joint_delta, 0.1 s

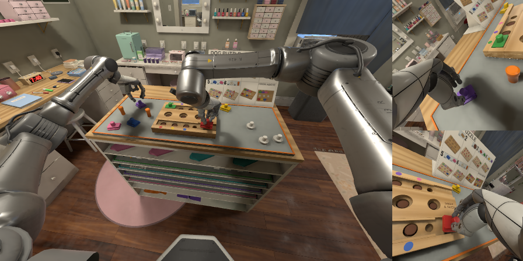R joints 98 34 -80 98 -112 105 -60, 587 -23 949, 4 -3 -100, 78 -63 5, 11, tips 16 36 134, 26 63 135, 6 64 135, -12 46 60. L joints 59 53 -32 72 80 -71 -16, 795 372 926, 3 -2 -100, -79 61 -4, 31, tips 15 -27 134, 26 -74 135, 6 -74 135, -11 -43 72. Torso joints 622. Camera 138 6 1324, 71 3 -70, 5 -100 0

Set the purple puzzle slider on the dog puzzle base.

R524506467507512461475489t499514496i499493498m500493497r500500500 L497498499498499503498499t500499500i500501500m500502500r500500500 T499
